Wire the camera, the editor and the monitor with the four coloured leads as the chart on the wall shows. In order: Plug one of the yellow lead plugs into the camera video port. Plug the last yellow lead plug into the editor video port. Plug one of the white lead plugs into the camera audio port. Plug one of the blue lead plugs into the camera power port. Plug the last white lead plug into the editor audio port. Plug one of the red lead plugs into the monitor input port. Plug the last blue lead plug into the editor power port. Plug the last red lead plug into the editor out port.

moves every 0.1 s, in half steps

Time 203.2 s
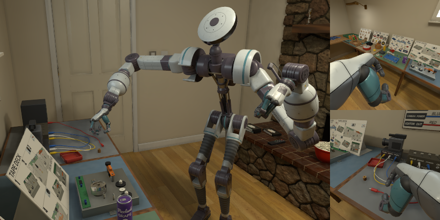C516 R405650635524589462416500446014t524535633i526583635m509555593e441555771 L595581514447583518532500595013t524466633i526418635m509446593e684628575

L482498496
hold
hold
R500502497
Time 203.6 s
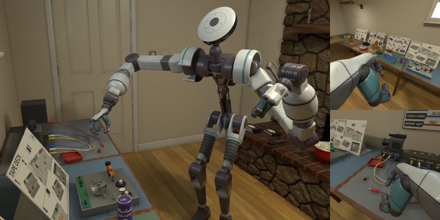C516 R405650634524589462416500446014t524535633i526583635m509555593e441555771 L593580514446582519535500594013t524466633i526418635m509446593e682628574

R503512483500502500500
R506524467500504500500
R510534452500508500500
R510538446500508500500e475528448
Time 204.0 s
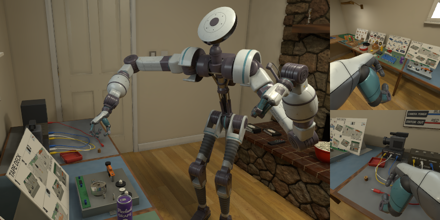C516 R405653630524589461415500448014t524535633i526583635m509555593e438558766 L593580514446582519534500594013t524466633i526418635m509446593e682628574

R509538456500506500500
R505534472
R504532490501502501500
R500526497
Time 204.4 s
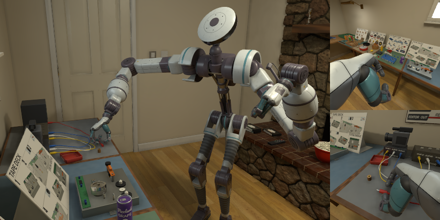C516 R407660623523589461413500451014t524535633i526583635m509555593e435562759 L593580514446582519534500594013t524466633i526418635m509446593e682628574

R500520500
R500520500 L500500500
R500512500
hold
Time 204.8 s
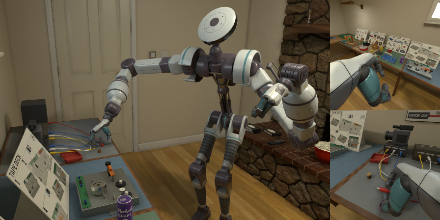C516 R407664622522589460413500451013t525535632i526582635m509555593e435564758 L593580514446582519534500594013t524466633i526418635m509446593e682628574

Rt499499501
Ri499500501
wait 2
R500504500t499499501
Rt499503501i500497501
Rt500504501i501495501
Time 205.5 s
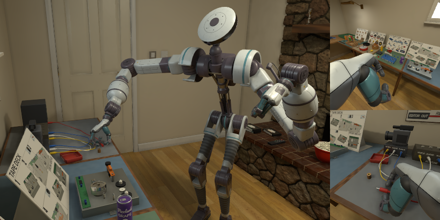C516 R407664622522589461413500451012t524535633i526580635m509555593e435564758 L593580514446582519534500594013t524466633i526418635m509446593e682628574

hold
Rt500503500i501495500
R500504500i500495500
Ri500495500
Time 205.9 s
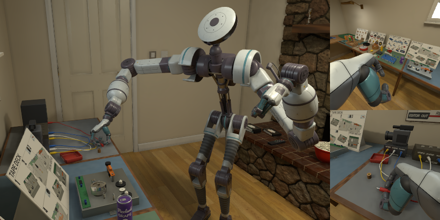C516 R407664622522589461413500451006t525539633i527575636m509555593e435564758 L593580514446582519534500594013t524466633i526418635m509446593e682628574

Rt499502500i500495500
Rt499503500i500495500
Rt500504500i501495500
Rt500504500i501494499
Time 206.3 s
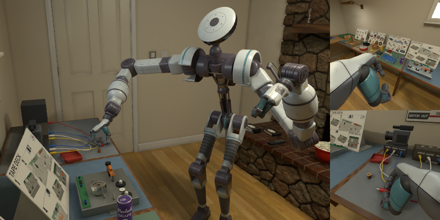C516 R407664622522589461413500451001t524541633i527570636m509555593e435564758 L593580514446582519534500594013t524466633i526418635m509446593e682628574

Rt500501499i501497498m500500499
Rt500505498i501495497m500500497
Rt500507497i501492496m500499496
Rm500500496
